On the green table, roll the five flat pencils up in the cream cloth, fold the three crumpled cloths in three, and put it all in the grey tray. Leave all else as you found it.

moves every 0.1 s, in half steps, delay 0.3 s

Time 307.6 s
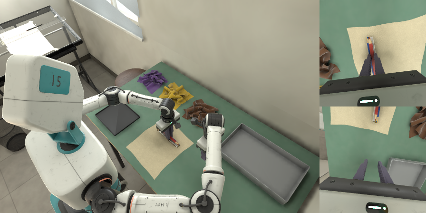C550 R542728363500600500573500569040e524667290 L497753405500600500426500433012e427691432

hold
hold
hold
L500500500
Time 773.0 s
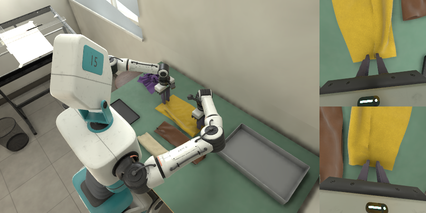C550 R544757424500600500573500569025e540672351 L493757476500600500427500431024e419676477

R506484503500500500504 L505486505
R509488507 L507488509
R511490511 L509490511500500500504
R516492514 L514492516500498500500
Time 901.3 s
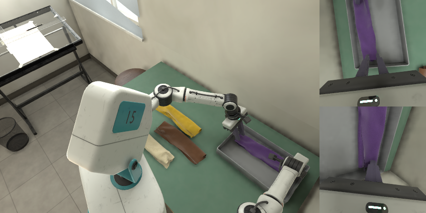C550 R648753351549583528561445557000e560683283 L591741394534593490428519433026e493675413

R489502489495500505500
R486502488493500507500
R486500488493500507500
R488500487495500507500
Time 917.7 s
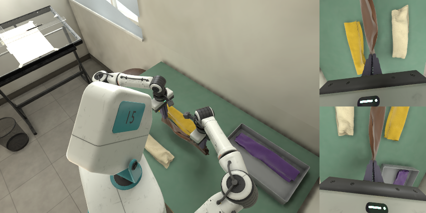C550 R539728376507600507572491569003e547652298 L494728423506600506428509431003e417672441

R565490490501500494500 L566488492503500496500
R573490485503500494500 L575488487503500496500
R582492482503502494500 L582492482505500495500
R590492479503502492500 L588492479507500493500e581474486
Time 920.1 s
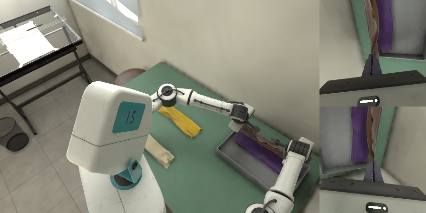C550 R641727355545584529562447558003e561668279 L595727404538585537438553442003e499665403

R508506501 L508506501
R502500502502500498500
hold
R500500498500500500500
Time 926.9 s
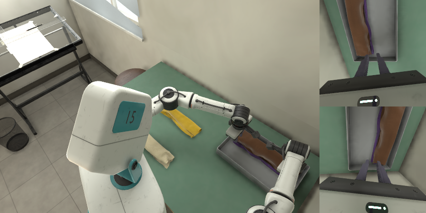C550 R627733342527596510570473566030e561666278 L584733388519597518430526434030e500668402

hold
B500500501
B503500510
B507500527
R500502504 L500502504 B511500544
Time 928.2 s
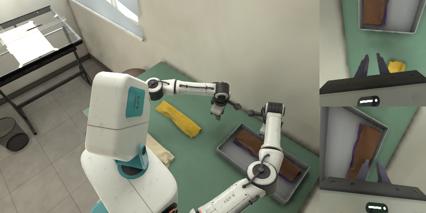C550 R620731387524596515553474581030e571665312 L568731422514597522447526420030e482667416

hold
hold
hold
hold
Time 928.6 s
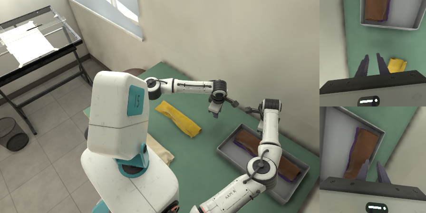C550 R618731392524596516551474582030e571665313 L565731425514597522449526418030e481667417

R490500501 L488500503
R476500505498502502500 L475500509498502500500
R457500509497504504500 L456500519496504502500
R439500513497504506500 L441502525494506503500
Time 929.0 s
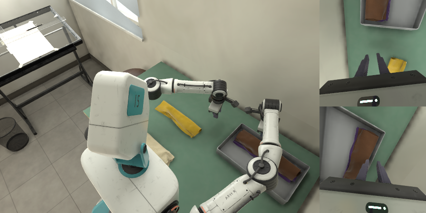C550 R618731393524596516551474582030e571665313 L565731426513597522449526418030e481667417

R425500515497506506500 L425502531492506503500
R411502517495506507503 L413500534493508505503
R403502518493506509500 L406502537491508507500e413498547
R402502520493508509500 L402502540491508507500e410500541
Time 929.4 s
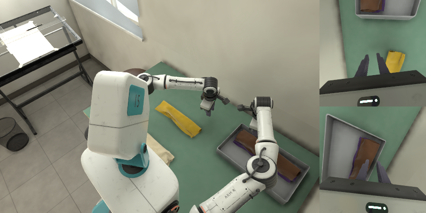C550 R609731395521597514553477581030e571664314 L556731429513597520447524419030e472667425

R402502520495508509500 L402502540493508505500e411504535
R404504520495508509500 L406502537493508505504e417504526
R413502516495506507500 L415502534493506507500e425502517
R421504515495506507500 L425504533495506507500
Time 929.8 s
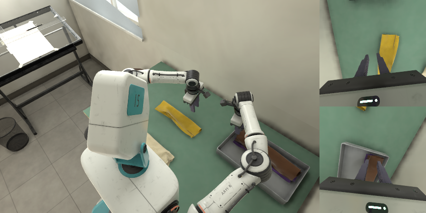C550 R586731399516598508559484579033e567661319 L533731439511599513440516421033e453667435

R429506514497506506500 L435506530495506505500
R433508514497504506503 L439508525497504504500
R433512514497504506500 L441512525497504506500
R433516514499506506500 L441516527497504506503
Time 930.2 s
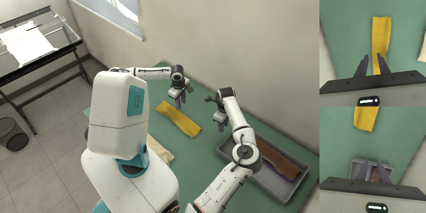C550 R567732403511599503564490576033e562661325 L515732446508599508436511424034e436668440

R433520516499506506500 L441520527497504504500
R433520516498504504500 L441520525497506504500
R435522514498504504500 L443522527497506504500
R437524514499504506500 L447524525497504504500e463502496
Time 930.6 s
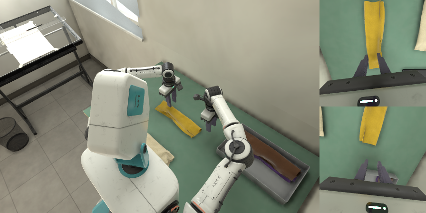C550 R552735406507600501568494574036e557662330 L501735452505600505433507426034e425671441

R443522513501504506500 L452522522498504504500e467502496
R449520512501504506500 L456518519498504502500
R457518511 L462518517498502502500
R467516510500502504500 L472516515498502502500
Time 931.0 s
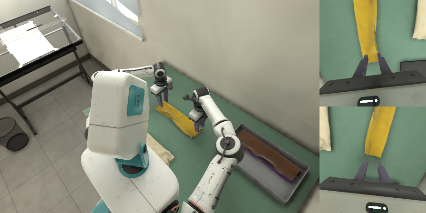C550 R538740409503600500570498571036e551665336 L489740458502600502430503429037e415673440

R476512505 L481512510
R486506502 L487506506
R492502501 L492502503
hold
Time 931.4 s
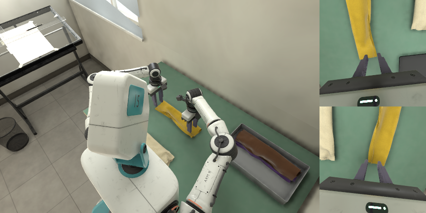C550 R530744411501600500571500570036e547668339 L482743461501600500428501430037e409674440

hold
hold
hold
hold
L502500500
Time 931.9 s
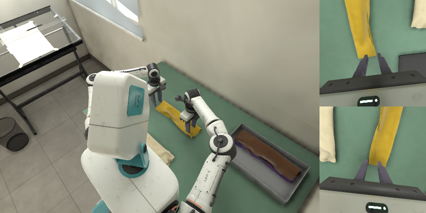C550 R528744412500600500572500570036e546668339 L480744462500600500428501430037e408675439

hold
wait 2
R500508500500502500503 L502508498
R500518498502502498500 L502516498
R500528498504500498500 L504526498502502498500
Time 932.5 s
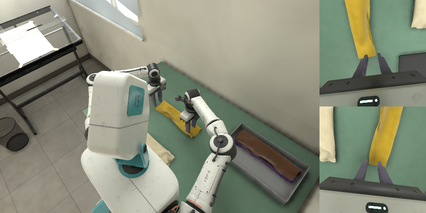C550 R528744412500600500572500570036e546668339 L480744462500600500428501430037e408675439

R500534498504500498500 L503534496503502496497
R500534498502500496500 L503534496503500496500
R500530498502500498500 L502530498
R500524498 L502524498
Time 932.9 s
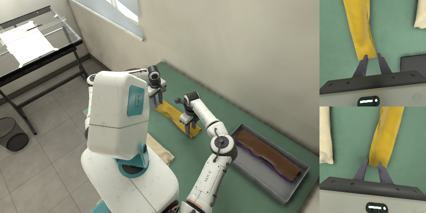C550 R528749411501600502572498569039e547669339 L481749461502600501428502431037e408676439

R502518498 L500518500502500500500
R500514500 L500514500
R500512500 L500512500
R500510500 L500510500
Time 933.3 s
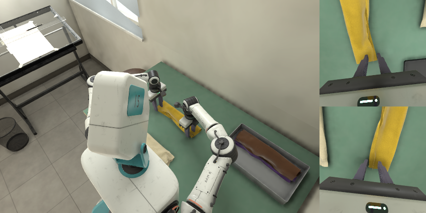C550 R528755411503600503572496569039e548672339 L482755461503600503428504431034e407678439

R500506500 L500506500
hold
hold
R500502500500500500496 L500502500500500500497
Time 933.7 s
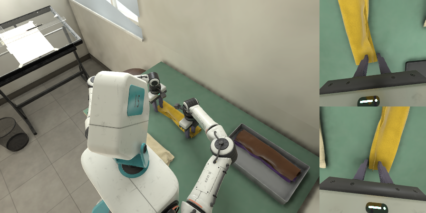C550 R527758411503600503572496569039e548673339 L481757461503600503428505431034e408679439

R500502502
L500500500
hold
hold
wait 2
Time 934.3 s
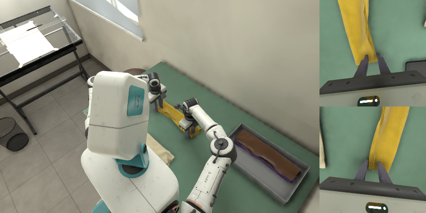C550 R528758411503600503572496569035e548674339 L481757461503600504428505431033e407679439

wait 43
R500502500500500500495 L500502500500500500497
L502500502
hold
hold
L500502500
R500502500
hold
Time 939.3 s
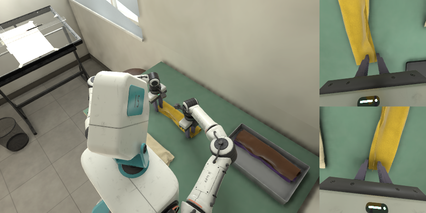C550 R528758411503600503572495569035e548674339 L482757461503600504428505431028e408679439

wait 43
R500502500500500500496 L500500500498500500496
hold
R502502500 L500502500500500500500
hold
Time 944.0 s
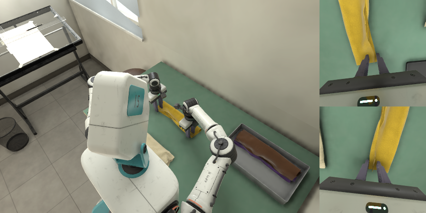C550 R528758411503600503572495569030e548674339 L482757461503600504428505431028e408679439

L500500500
hold
R502502500500500500496 L500500502500500500496
L502502502
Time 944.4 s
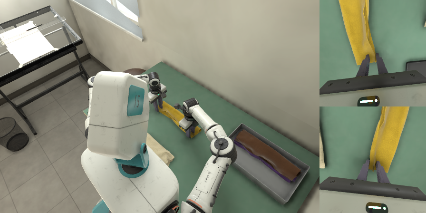C550 R528758411503600503572495569027e548674339 L482757461503600503428505431024e408679439

hold
hold
R500502502498500500496 L500500500500500500497
R502502502
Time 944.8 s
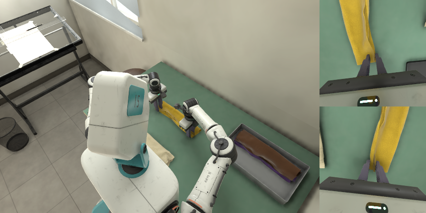C550 R528758411503600504572495569023e548673339 L482757461503600503428505431020e408679439

L500502502
hold
hold
hold
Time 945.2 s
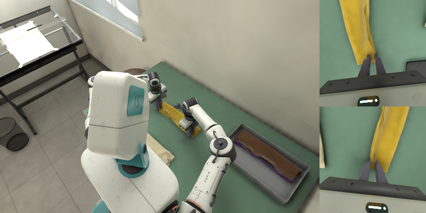C550 R528757411503600503572496569019e547674340 L482757461503600503428505431017e408679439

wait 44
R500502502500500500495 L500500500500500500496
R502502502
L502502502
hold
hold
hold
R502502502502500500496 L500502500500500500497
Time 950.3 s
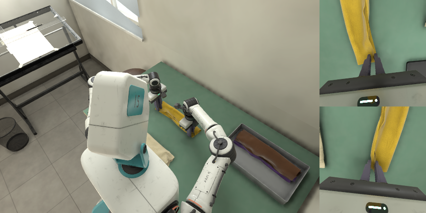C550 R528757411503600503572496569015e547674340 L482757461503600503428505431013e408679439

hold
R502502502500500500500
L500502502
R502502502
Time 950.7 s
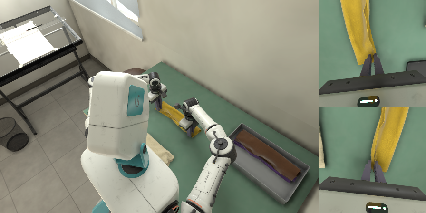C550 R528757411503600503572496569013e548674339 L482757461503600503428505431010e408679439

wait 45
R502502502500500500496 L500500500500500500497
hold
hold
hold
R502502502500500500504 L502502500500500500497
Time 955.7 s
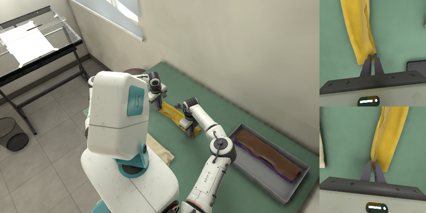C550 R528757411503600503572496569013e547674339 L482757462503600503428505431010e408679439

hold
hold
hold
hold
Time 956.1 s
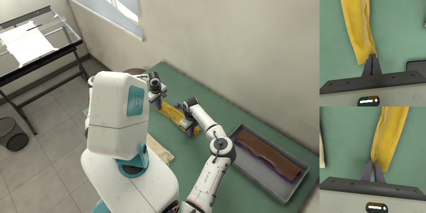C550 R528757411503600503572496569011e547674340 L482757461503600504428505431003e408679439

L500506502498500500504
hold
hold
hold
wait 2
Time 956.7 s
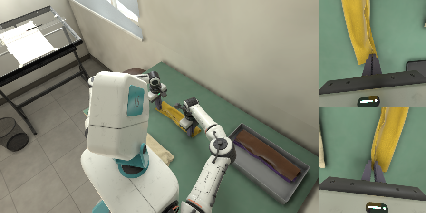C550 R528757411503600503572496569011e547674340 L482757461504600503428504431003e408679439

R502498504 L500502502
R504494503 L500498502
R505488505502500500500 L502492504
R503482506 L504486503502500500500
R503478506 L506480503e504486500
R505476505500500498500 L506476503
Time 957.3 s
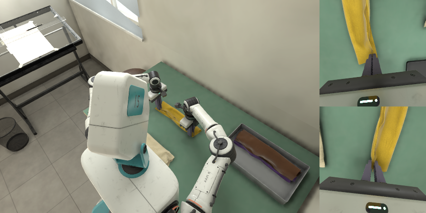C550 R529757412503600503572496569011e547674340 L482756462503600503428504431002e408679439

R507474507502500498500 L507474505
R509474507502500498500 L509474505502500498500
R511472507502500498500 L511470505
R511468509502500498500 L509466505502500498500
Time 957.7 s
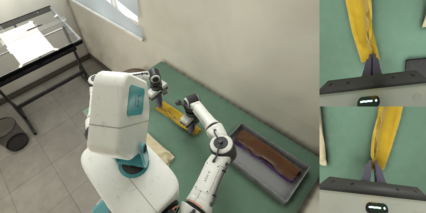C550 R529752413504600504572495570011e547671340 L484751463504600504428505431002e409677440

R511462509502500498500 L509464505502500498500
R509460505502500498500 L511460505504500498500
R510452501502500498500e499466492 L512450503504500498500
R512442499502500498500 L512442497504500498500
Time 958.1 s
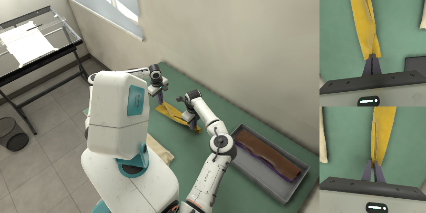C550 R532745415505600505572493569011e547668339 L486744464505600505428507431002e410675440

R515434494504500498500 L515434494
R515432492502500498500 L515434492502500498500
R513444492502500498500 L513446492e510476499
R509462495 L509462495502500498500
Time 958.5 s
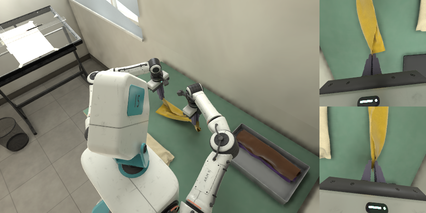C550 R534733415507599507571490569011e546661338 L488733464507599508429511431002e411672440

R506482497 L504480498
hold
hold
hold
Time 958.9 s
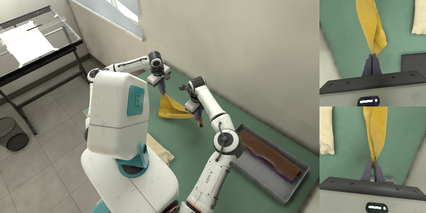C550 R537722414509599509571488569011e548655335 L491722462509599509429512431002e413668440

R500500500
hold
hold
hold
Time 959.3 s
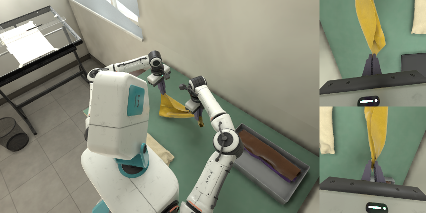C550 R537722414509599508571488569011e548655335 L491722462509599509429512431002e413668439

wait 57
R502506500 L504506500
R504512498 L506512501498500502500
R508520497498500502500 L510520501
R510524497496500502500 L512524499498500502500
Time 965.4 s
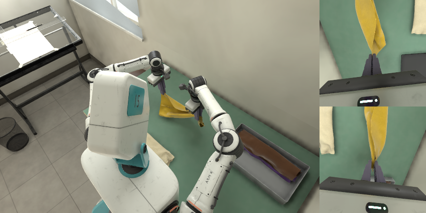C550 R537722414509599508571488569011e548655335 L491722462509599509429512431002e413668439

R509526495496502502500 L514526498498500502500
R509528495498500502500 L514526500498500502500
R514526496498500502500 L514526500
R514522500 L514524500498500500500
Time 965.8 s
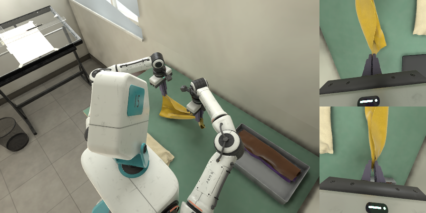C550 R538726413507599507571490569011e549657335 L493726462507599507429510431002e415669440

R514520502 L514522500
R514522500498500500500 L514522500498500502500
R514522500498500502500 L512520501
R512522501 L512520499
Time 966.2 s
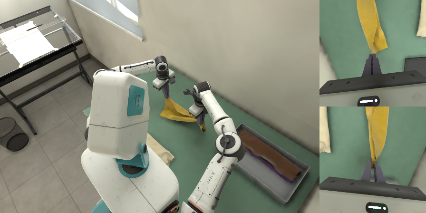C550 R541732413506600506572492569011e550660335 L496731462506600506428508431002e419670441

R510522499 L510524497
R507524495 L508524497
R507520495 L506520497
R506514497 L504516498
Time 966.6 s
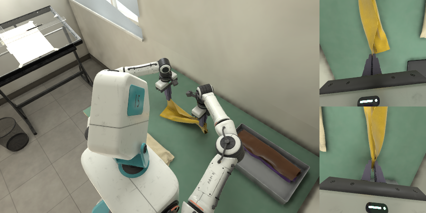C550 R544736413505600505572493569011e551664335 L499736462505600505428507431002e423672441

R502508500
L502502500
hold
hold
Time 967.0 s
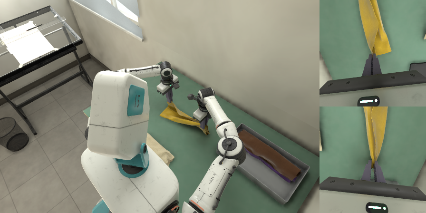C550 R546741412505600505572493569011e553666335 L500741462505600505428507431002e424673441

hold
R498502498 L498500498
R497504494 L495502495
R497506492502500498500 L493506491502500498500
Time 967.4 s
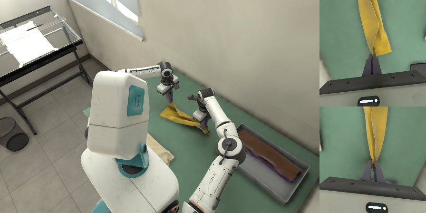C550 R546741412505600505572493569011e552666335 L501741461505600505428507431002e424674441

R497506490 L491508489
R495508489 L488510487
R493510489 L488510487e488498499
R493512489500500500500 L488512487e484494498
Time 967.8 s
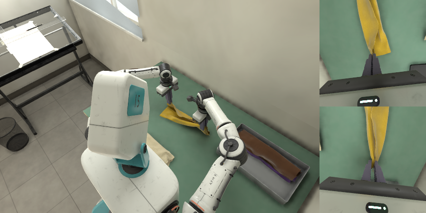C550 R545742411506600506572492569011e554665334 L499742460506600506428508431002e422674441

R491512489 L488512487e484498498
R488512487 L488512485e482504498
R486512486 L488512485e482506498
R486514486 L488514487
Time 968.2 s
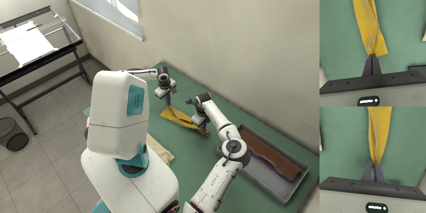C550 R543745408506600506572491569011e556665332 L497744457506600506428508431002e419674441

R488514487 L488516487
R489514489 L489514489
R489516489 L489512489
R489516489 L489512491
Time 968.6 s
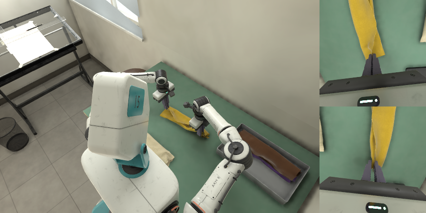C550 R541747406506600506572491569011e557666331 L494747455506600506428509431002e416675441

R491516491498500502500 L491514491
R491516493 L491514491498500502500
R493516493498500502500 L493512493
R493516493 L493512493498500502500
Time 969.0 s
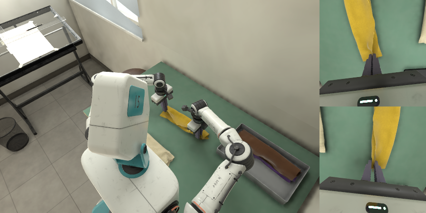C550 R538751403506600506572492569011e558666330 L492750452506600506428508431002e413676440

R493516493498500502500 L493514493
R493512493 L493514495498500500500
R496508497 L496510497
R498506498 L498506498
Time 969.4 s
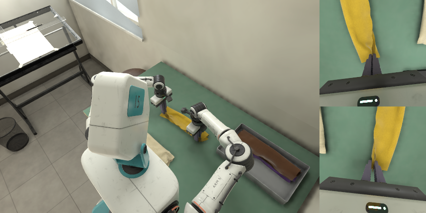C550 R536754401505600505572493569011e558668330 L490753450504600505428506431002e413677440

hold
hold
hold
hold
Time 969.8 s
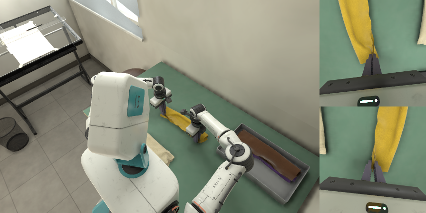C550 R536756401504600504572494569011e559669330 L489755450504600504428506431002e412678440

L500500500
hold
L500500500498500502512
L500498498
L500494498498500500525
L498494496500500500500
L497496494500500500518
L497498492
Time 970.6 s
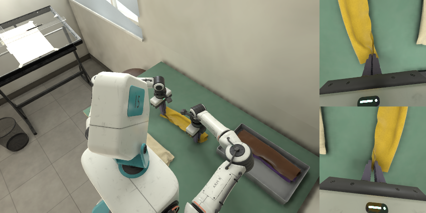C550 R536756401504600504572494569011e559669330 L489755449503600503428504431006e413678440

L497498492
L499500494
L502502496
L502506498
